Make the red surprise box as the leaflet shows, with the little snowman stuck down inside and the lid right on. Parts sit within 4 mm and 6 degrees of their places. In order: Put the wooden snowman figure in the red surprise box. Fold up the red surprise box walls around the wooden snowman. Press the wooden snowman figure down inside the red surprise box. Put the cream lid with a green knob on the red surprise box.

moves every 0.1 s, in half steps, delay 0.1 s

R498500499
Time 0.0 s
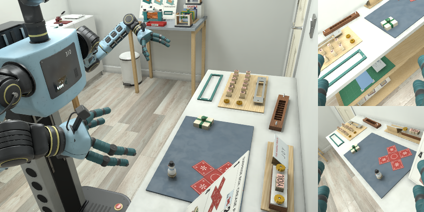C531 R466594377568542560549535420112t519434631i519566631m481566631r481434631e363606358 L490613576560551439421531448112t519566631i519434631m481434631r481566631e398625583

L498500499 B505498500
B517492500
B530485500
R510506491 B539480500
B540480500
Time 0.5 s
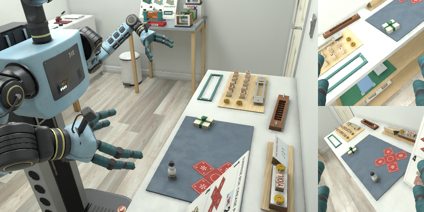C531 R475594368568542560549535420112t519434631i519566631m481566631r481434631e372606349 L498613567560551439421531447112t519566631i519434631m481434631r481566631e407625575

B533484500
B519491500
L489498513
hold
hold
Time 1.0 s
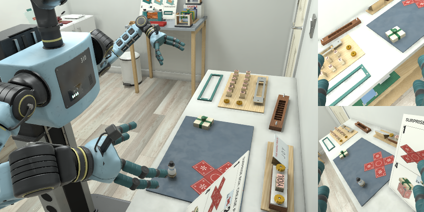C531 R482594361568542560549535420112t519434631i519566631m481566631r481434631e379607342 L505613560560551439421531448112t519566631i519434631m481434631r481566631e414625567

hold
hold
hold
hold
hold
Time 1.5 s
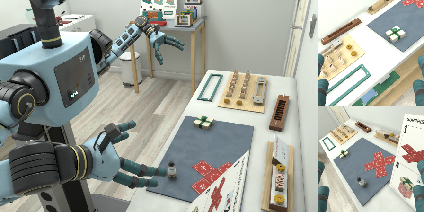C531 R483594361568542560549535420112t519434631i519566631m481566631r481434631e379606342 L506613560560551439420530448112t519566631i519434631m481434631r481566631e414625568

hold
hold
hold
Le511510493
Le527526484
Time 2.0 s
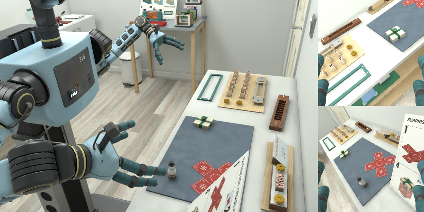C531 R483594361568542560549535420112t519434631i519566631m481566631r481434631e379606342 L506613560560551439421531448112t519566631i519434631m481434631r481566631e414626568

Le542538477
Le551542472
L500500496t500490500i500510500m500510500r500490500e545534476
L499500485502502501500t500488500i500512500m500512500r500488500e522516487
L498502470503506503500t500489500i500511500m500511500r500489500e503502497
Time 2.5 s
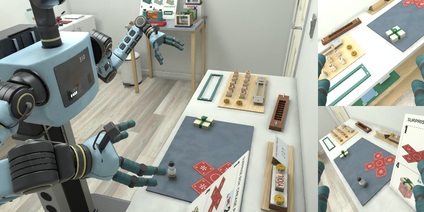C531 R483594361568542560549535420112t519434631i519566631m481566631r481434631e379607342 L506613559560551439420531448101t519558631i519441632m481441632r481559632e423633562

L499504451502510505500t500489500i500511500m500511500r500489500e496498500
L500508430504512508500t500489500i500511500m500511500r500489500
L501510404505516508500t500489500i500511500m500511500r500489500
L502512386507520509500t500489500i500511500m500511500r500489500
L502512373508522512500t500489500i500511500m500511500r500489500
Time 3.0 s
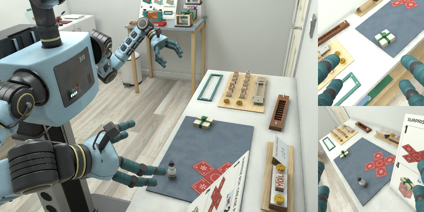C531 R483594361568542560549535420112t519434631i519566631m481566631r481434631e379606342 L507615541550557435414528457069t519542631i519456631m481456631r481544631e423633563

L502512368508524512500t500489500i500511500m500511500r500489500
L500512366508524512500t500488500i500511500m500511500r500489500
L499512365507524511500t500489500i500512500m500512500r500488500
L499512365507524511500t500494500i500507500m500507500r500493500
L497512364507522511500t500497500i500506500m500506500r500494500
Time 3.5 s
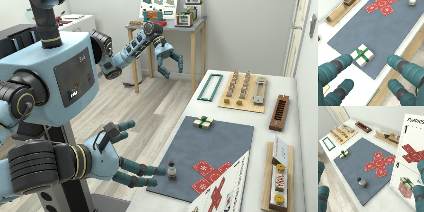C531 R483594361568542560549535420112t519434631i519566631m481566631r481434631e379606342 L507618511532566433405521476037t519525632i519472632m481472632r481528632e432628568

L495510364507520511500t500497499i500504499m500504499r500496499
L490510364505520510500t500494498i500509498m500509498r500491498
L488508364504518508500t500500499i500502500m500502500r500498500
L485508367504516508500t500502500
L487510374504514508500t500503501e617458466
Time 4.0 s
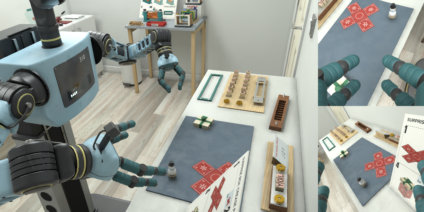C531 R483594361568542560549535420112t519434631i519566631m481566631r481434631e379606342 L505621479516572433401514491030t519523630i519477631m481477631r481523631e456613573

L488510376504514508500i500499500m500499500r500501500e612514422
L488508370502516507500
L487506363504516508500
L485506362504516508500
L485506362504516506500
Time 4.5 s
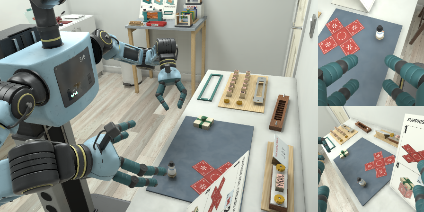C531 R483594361568542560549535420112t519434631i519566631m481566631r481434631e379606342 L503624450504576435400508503032t519524631i519476631m481476631r481524631e479619549

L484508364504516506500
L486512369504514506500
L488518383504512506500
L489526402502510505500
L492536424502508505500
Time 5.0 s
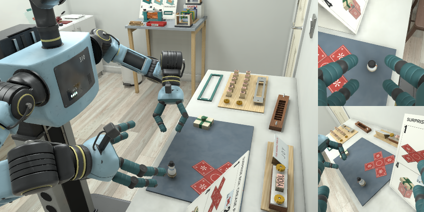C531 R483595360568542560549535420112t519434631i519566631m481566631r481434631e379607342 L499628420491579439401501516032t519524631i519476631m481476631r481524631e488620521

L494544447501506503500
L497546469
L497544486498502499500
L497534497
L499522502
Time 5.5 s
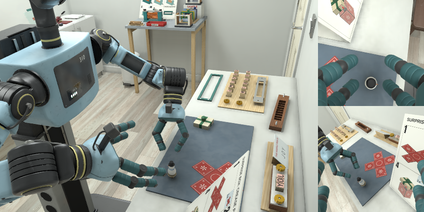C531 R483594361568542560549535420112t519434631i519566631m481566631r481434631e379607342 L499637414489579439402500518032t519524631i519476631m481476631r481524631e487623516

L499512502
L499504502
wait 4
L499498504
L498498506
hold
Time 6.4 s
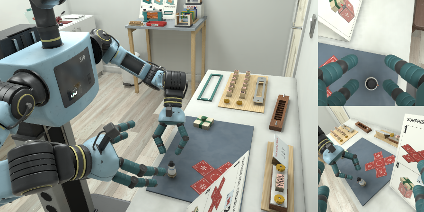C531 R483594361568542560549535420112t519434631i519566631m481566631r481434631e379607342 L499638414489579439402500518032t519524631i519476631m481476631r481524631e486623516

hold
hold
L497504501t500499500i500502500m500502500r500498500
L497510501t500495499i500507498m500507498r500493498
L497522501t500498499i500503499m500503499r500497499
L496530500t500499500i500499500m500499500r500501500
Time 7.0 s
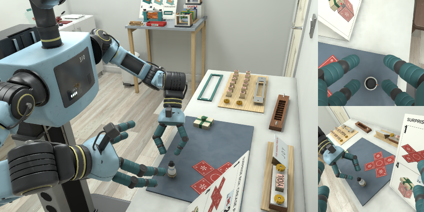C531 R483594361568542560549535420112t519434631i519566631m481566631r481434631e379607342 L499640414489579439402500518025t519521630i519480630m481480630r481520630e486624517

L496536500t500501501i500497501m500497501r500503501
L497536501t500501501
L497532501
L497526501
L499518502
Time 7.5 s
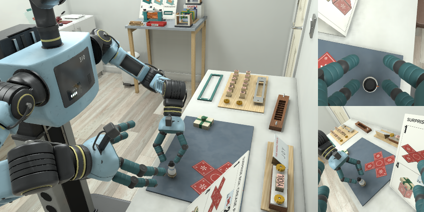C531 R483594361568542560549535420112t519434631i519566631m481566631r481434631e379607342 L498648413489579439402500518029t519522631i519478631m481478631r481522631e483627517

L499512502
hold
hold
L499500504
Lt500488500i500512500m500512500r500488500
hold
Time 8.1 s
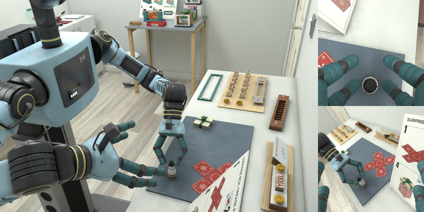C531 R483594361568542560549535420112t519434631i519566631m481566631r481434631e379607342 L498650413489579439402500518028t519522631i519478631m481478631r481522631e483627518

Lt500496500i500504500m500504500r500496500
Lt500495498i500507498m500507498r500493498
Li500506497m500507497r500494497
Lt500494498i500508497m500508497r500492497
Lt500497499r500493498
